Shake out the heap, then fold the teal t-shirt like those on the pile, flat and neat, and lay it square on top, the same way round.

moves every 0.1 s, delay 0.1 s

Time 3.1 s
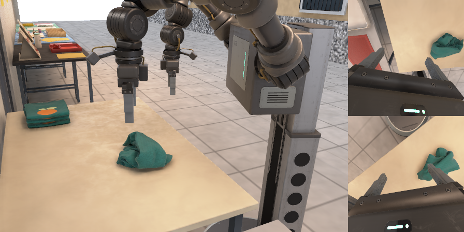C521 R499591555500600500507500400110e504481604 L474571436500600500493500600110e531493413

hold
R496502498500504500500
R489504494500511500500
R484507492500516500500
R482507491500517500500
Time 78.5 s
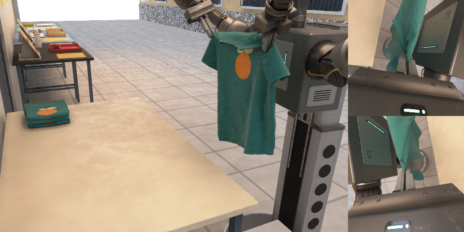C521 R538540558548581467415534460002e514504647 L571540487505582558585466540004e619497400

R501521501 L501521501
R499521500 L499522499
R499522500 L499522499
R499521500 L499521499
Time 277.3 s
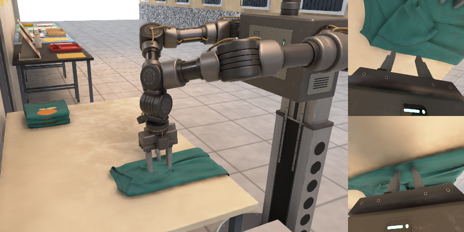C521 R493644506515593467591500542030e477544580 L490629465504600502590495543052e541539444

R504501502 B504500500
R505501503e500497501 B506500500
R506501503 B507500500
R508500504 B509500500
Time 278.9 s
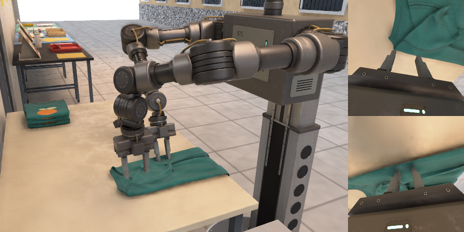C521 R492644505516593467591500542030e458544574 L471629456504600502590495543052e522539435

R512500506 B513500500
R511501505 B512500500
R510501504 B511500500
R508500504 B509500500
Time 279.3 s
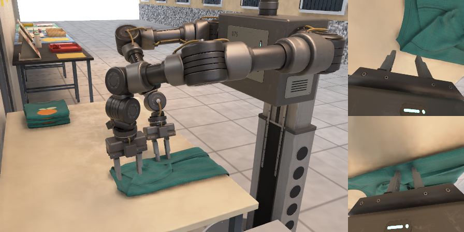C521 R492644505516593467591500542030e453545572 L467629454504600502590495543052e517538432

R506500503 B507500501
R505500502 B505500501
R503501501 B504500500
R502501500
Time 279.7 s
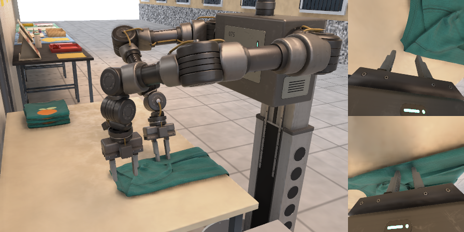C521 R492644505516593467591500542030e451545571 L465629452504600502590495543052e515538431

hold
R500500500
hold
hold
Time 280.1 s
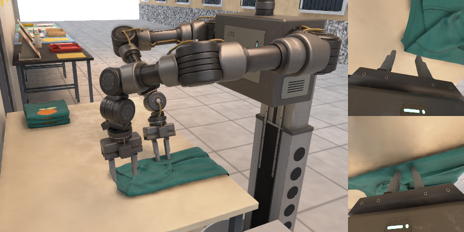C521 R492644505516593467591500542030e451545571 L465629452504600502590495543052e515538431

R500500500 L502512501
L503523502500501500497
L504530503
L503528503
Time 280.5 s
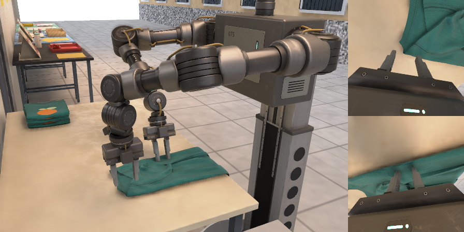C521 R492644505516593467591500542030e451545571 L465637453504600502590495542049e515543432

L503524502
L501518501
L500512500
L500508500
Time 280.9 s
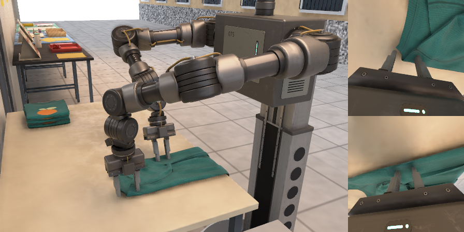C521 R492644505516593467591500542030e451545571 L466645454504600502591495542049e515549433

hold
hold
hold
hold
R498490502500500500505
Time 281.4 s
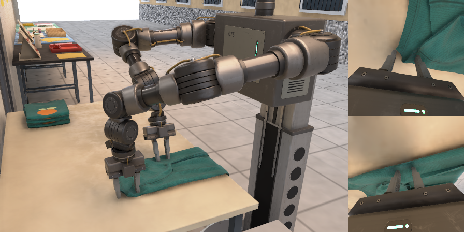C521 R492644505516593467591500542030e451545571 L466645454504600502591495542049e515550433

R497480504500500500510
R496474505
R495476504500500500512
R487482498502500501500
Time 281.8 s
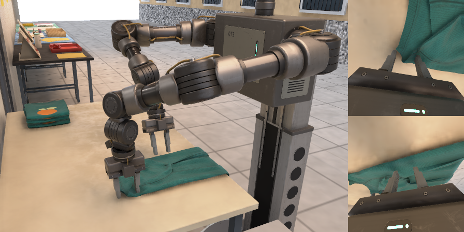C521 R490635507515593466591500542043e450538575 L466645454504600502590495542049e515550433

R478488491506500502500
R472491487508500503500e505478475
R471492486508500504505
R472492486508500504500
